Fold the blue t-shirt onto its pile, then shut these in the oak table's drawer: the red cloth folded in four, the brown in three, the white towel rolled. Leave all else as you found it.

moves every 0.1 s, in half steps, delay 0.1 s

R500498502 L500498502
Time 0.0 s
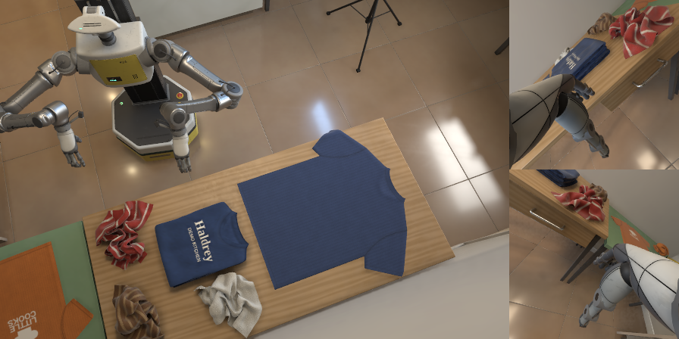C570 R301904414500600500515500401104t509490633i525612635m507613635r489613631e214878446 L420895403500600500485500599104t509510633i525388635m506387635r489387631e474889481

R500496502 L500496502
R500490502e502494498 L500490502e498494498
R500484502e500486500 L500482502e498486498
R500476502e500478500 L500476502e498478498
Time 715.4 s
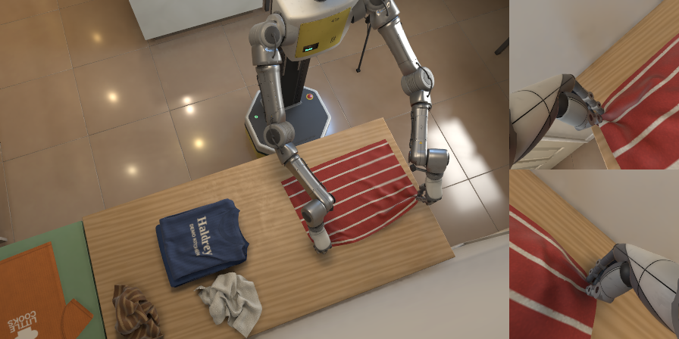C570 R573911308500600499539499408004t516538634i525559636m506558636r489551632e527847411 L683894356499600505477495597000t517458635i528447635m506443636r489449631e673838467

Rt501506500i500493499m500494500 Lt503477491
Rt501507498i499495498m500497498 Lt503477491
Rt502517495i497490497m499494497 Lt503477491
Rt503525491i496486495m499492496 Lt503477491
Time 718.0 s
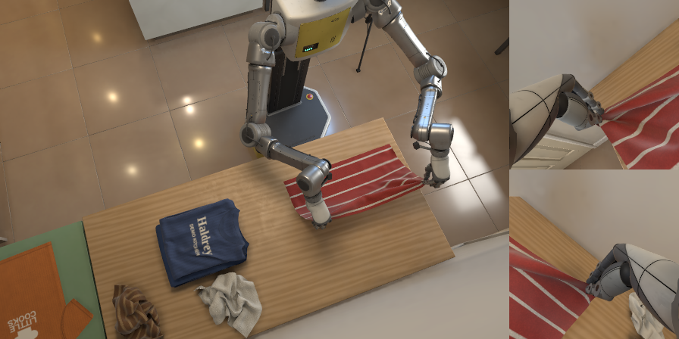C570 R566863326502600494540493409000t517539635i523554636m506555636r489551632e503852413 L679863366502600494475507597000t517458635i528447635m506443636r489449631e687836478

R493418525496498498500t503525490 L491418525496502500500t503477491
R493422523494498499500t503525490 L491424521494502497500t503477491
R493426521494500499500t503525490 L492428519494500497500t503477491
R495428522494500497500t503525490e492474485 L493430521494500497500t503477491
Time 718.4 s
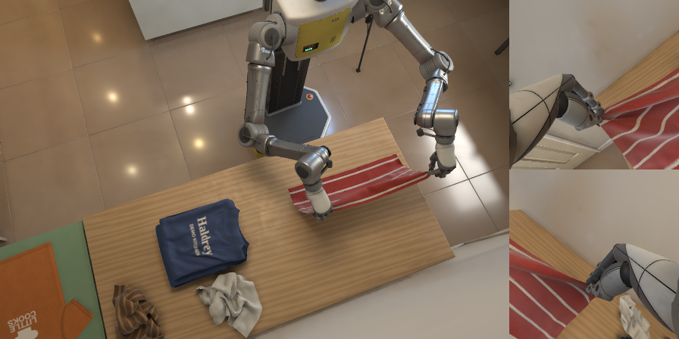C570 R564846330504599489541489409000t517539635i523554635m506555636r489551632e500848411 L677846370504599489476512596000t517458635i528447635m506443636r489449631e691831480

R495430522492500497500t503525490 L493428521492500499500t503477491
R493428523492500497500t503525490 L491428521492500499500t503477491e514470502
R493428523494500497500t503525490 L493428521494500497500t503477491
R491430521494500497500t503525490 L493430521494500497500t503477491
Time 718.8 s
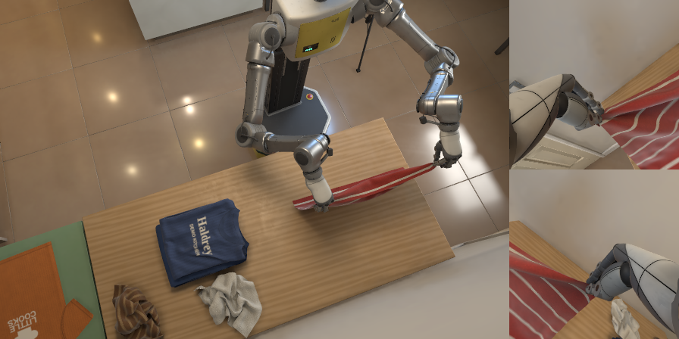C570 R563831334506598483540482410000t517539635i523554635m506555636r489551632e498843409 L676831374506598483476517596000t517458635i528447635m506443636r489449631e695826482

R494440517494500499500t503525490 L494440517494500497500t503477491
R497468510t503525490 L495470509t503477491
R500490504t503525491 L498492504t503477491
Rt503525491 Lt503477491
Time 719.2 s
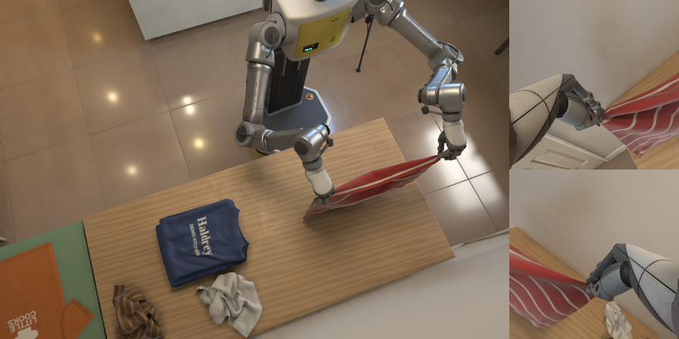C570 R562821337506598480540479411000t517539635i523554635m506555636r489551632e498838406 L675821377507598480476521595000t517458635i528447635m506443636r489449631e696821482

Rt503525491 L500498502t503477491
Rt503525490 Lt503477491
Rt503525490i499486494 Lt503477491
Rt503525490 Lt503477491
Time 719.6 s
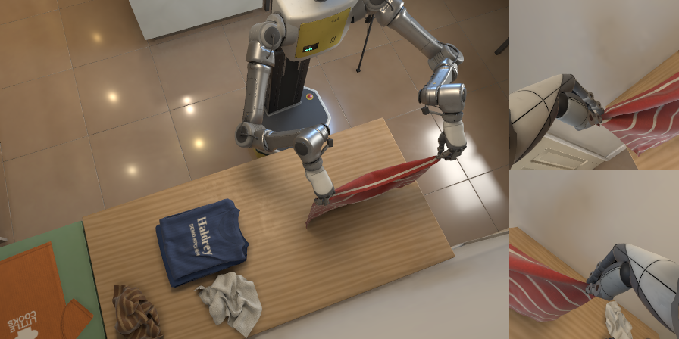C570 R562821337506598480540480411000t517540635i523554636m506555636r489551632e498838406 L675821376507598481476521595000t517458635i528447635m506443636r489449631e696821482

Rt503525490 Lt503477491
Rt503525490 Lt503477491
Rt503525490 Lt503477491
Rt503524490 Lt503477491
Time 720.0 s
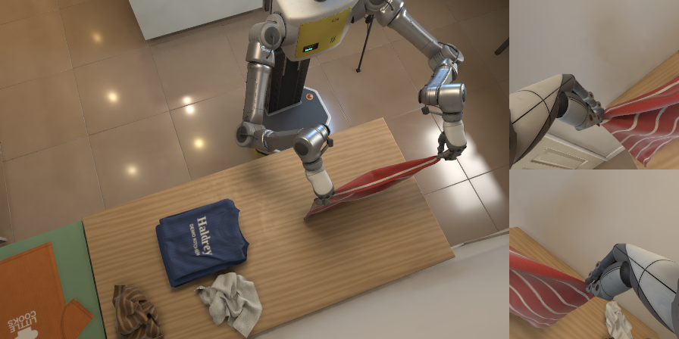C570 R562821337506598480540480411000t517540635i525554636m506556636r489551632e498838406 L675821376507598481476521595000t517458635i528447635m506443636r489449631e696821482

Rt503524490 Lt503477491
Rt503524491 Lt503477491
Rt503525491 Lt503477491
Rt503525491 Lt503477491
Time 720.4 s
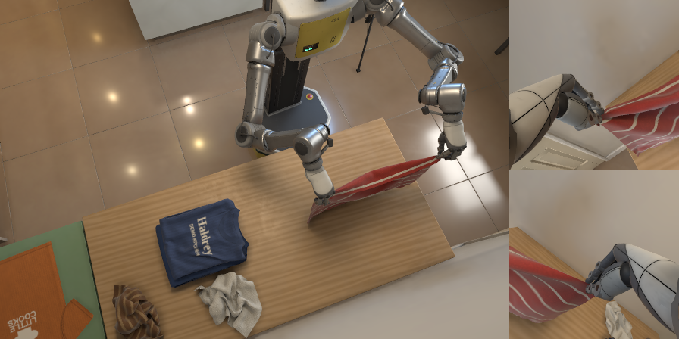C570 R562821337506598480540480411000t517540635i525554635m506556636r489551632e498838406 L675821376507598481476521595000t517458635i528447635m506443636r489449631e696821482

Rt503525490 Lt503477491
Rt503524490 Lt503477491
Rt503524490 Lt503477491
Rt503524490 Lt503477491
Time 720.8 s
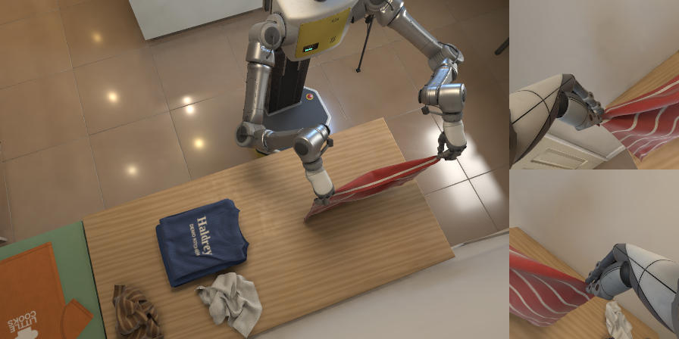C570 R562821337506598480540480411000t517541635i525554636m506556637r489551632e498838406 L675821376507598481476521595000t517458635i528447635m506443636r489449631e696821482

Rt503524490 Lt503477491
Rt503524490 Lt503477491
Rt503524491 Lt503477491
Rt503524491 Lt503477491
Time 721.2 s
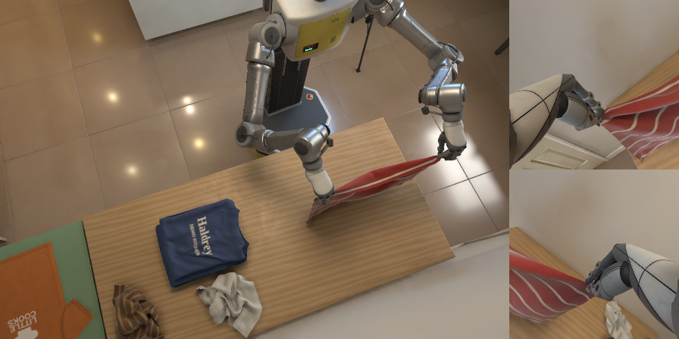C570 R562821337506598480540480411000t517540635i525554635m506556636r489551632e498838406 L675821376507598481476521595000t517458635i528447635m506443636r489449631e696821482

Rt503524491 Lt503477491
Rt503525491 Lt503477491
Rt503525491 Lt503477491
Rt503524490 Lt503477491
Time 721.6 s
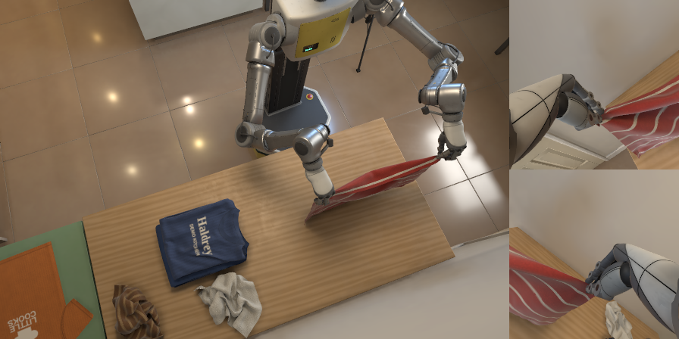C570 R562821337506598480540480411000t517541635i525554636m506556637r489551632e498838406 L675821376507598481476521595000t517458635i528447635m506443636r489449631e696821482

Rt503524490 Lt503477491
Rt503524490 Lt503477491
Rt503524490 Lt503477491
Rt503524490 Lt503477491
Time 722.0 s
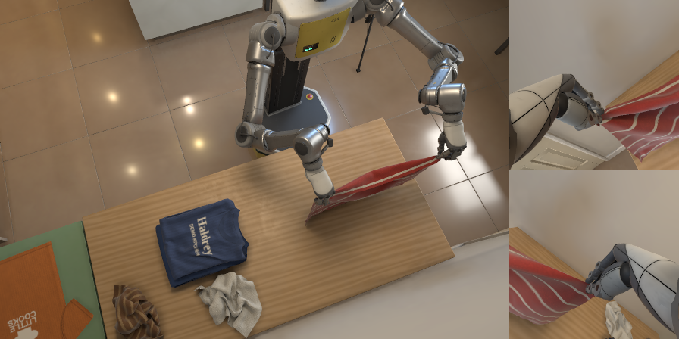C570 R562821337506598480540480411000t517540635i525554635m506556637r489551632e498838406 L675821376507598481476521595000t517458635i528447635m506443636r489449631e696821482

Rt503524490 Lt503477491
R500498504t503524491 L500498504t503477491
R494508515498500498500t503524491 L496508516498500500500t503477491
R490522531496500498500t503524491 L490520531496500500500t503477491
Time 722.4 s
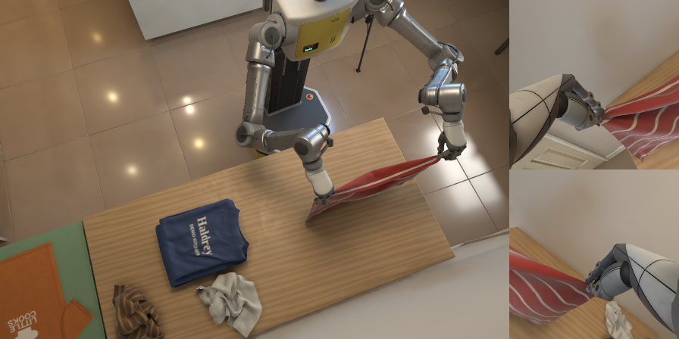C570 R562821337507598480540479411000t517540635i525554635m506556636r489551632e498838406 L675821377507598480476521595000t517458635i528447635m506443636r489449631e696821482

R487528539496500500500t503525491 L487528539496500500500t503477491
R487528541496500500500t503525491 L487528541496500500500t503477491
R488530537t503524490 L488530537t503477491
R488530535t503524490 L488530533498500500500t503477491
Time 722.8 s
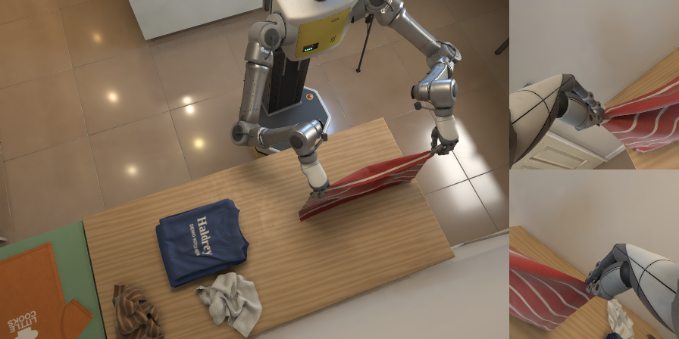C570 R559828345508597477540476411000t517541635i525554636m506556637r489551632e493846411 L673828385508597477477524594000t517458635i528447635m506443636r489449631e699828488

R488530533t503524490 L488530533t503477491
R490532533500498500500t503524490 L488532535t503477491
R490532533t503524490 L488530533t503477491
R488530533t503524491 L488530533t503477491
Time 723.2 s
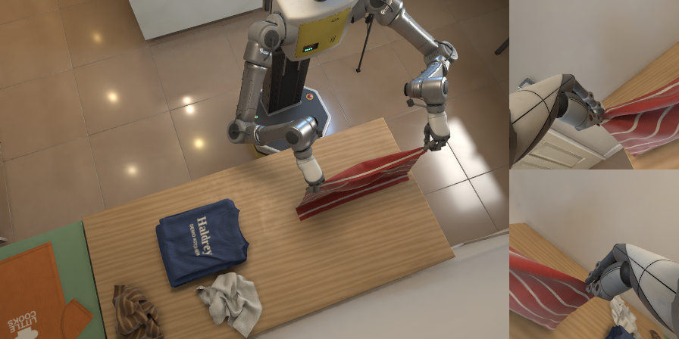C570 R557835352508597477540476412000t517540635i525554635m506556636r489551632e489853417 L670835391508597476476525594000t517458635i528447635m506443636r489449631e700834494

R488530533t503524491 L490530533t503477491
R488530533t503524491 L490532533502500500500t503477491
R488530533t503525491 L488532533t503477491
R488530533t503525491 L488532533t503477491
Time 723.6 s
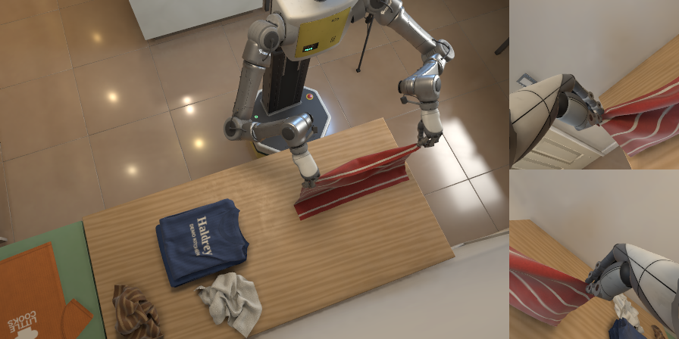C570 R554842359508597477540476412000t517540635i525554635m506556636r489551632e485859423 L668842398508597477476525594000t517458635i528447635m506443636r489449631e700839501

R490530533t503524490 L488530533t503477491
R490530533t503524490 L488530535t503477491
R488532533t503524490 L488530533t503477491
R488532533t503524490 L488532533t503477491
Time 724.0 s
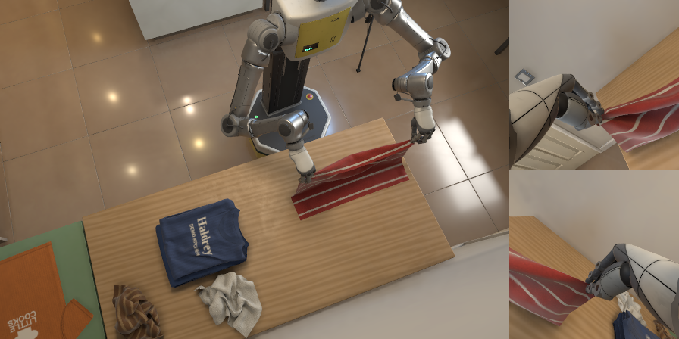C570 R552849366508597477540476412000t517540635i525554635m506556637r489551632e481865430 L665849405508597477476524594000t517458635i528447635m506443636r489449631e700844507

R488532535502500500500t503524490 L488532533t503477491e501514528
R488532535t503524491 L490532535502500500500t503477491
R490532535504500500500t503524491 L488532535504500500500t503477491
R488532535504500502500t503524491 L488534535t503477491
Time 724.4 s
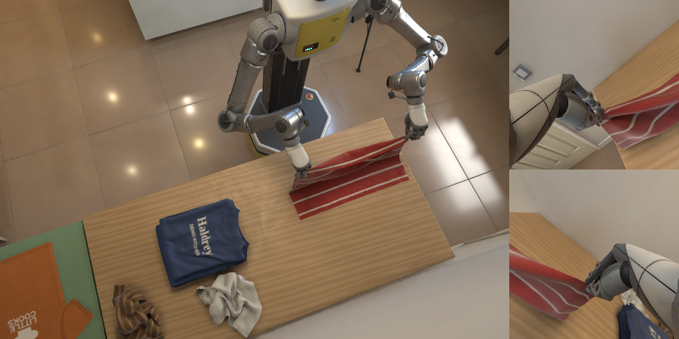C570 R549857373508597478540476412000t517540635i525554635m506556636r489551632e477870438 L663857413508597478476524594000t517458635i528447635m506443636r489449631e700848514

R488532535t503525491 L488532535502500502500t503477491
R488534535502500500500t503524491 L488532535504500502500t503477491
R488534535504500500500t503524490 L488534535t503477491
R488534535t503524490 L488534535504500500500t503477491
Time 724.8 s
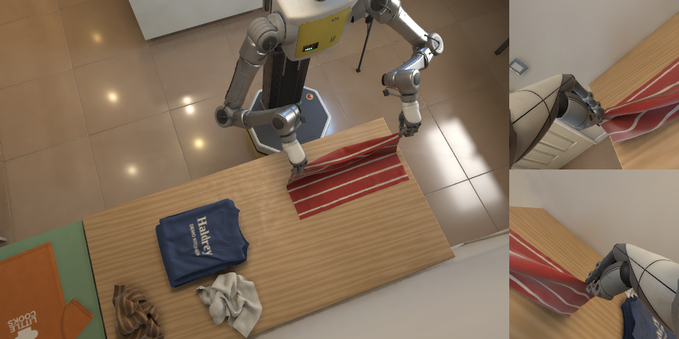C570 R547864380507598480540478411000t517541635i525554636m506556637r489551632e474874447 L660864420507598480476521595000t517458635i528447635m506443636r489449631e699853521

R488532533504500502500t503524490 L488532535t503477491
R488532533t503524491 L488532535502500500500t503477491
R488534535502500500500t503524491 L488534535504500500500t503477491
R488534535502500500500t503524491 L488534535t503477491
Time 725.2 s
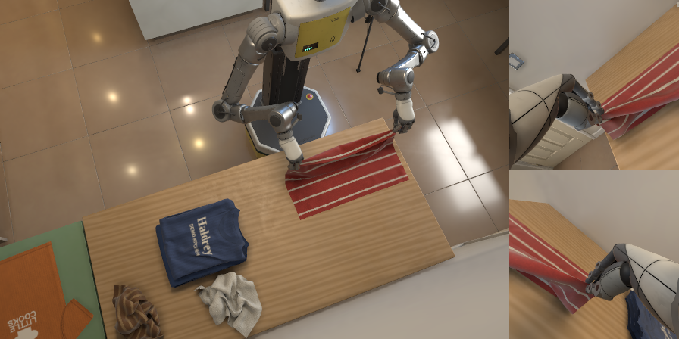C570 R544872387506598482540481411000t517540635i525554635m506556636r489551632e470877456 L658872427506598482476519595000t517458635i528447635m506443636r489449631e697857528

R488534535504500500500t503524490 L488532535502500500500t503477491
R488532535t503524490 L488532533t503477491
R491520523t503524490 L491522523502500500500t503477491
R497508510t503524491 Lt503477491
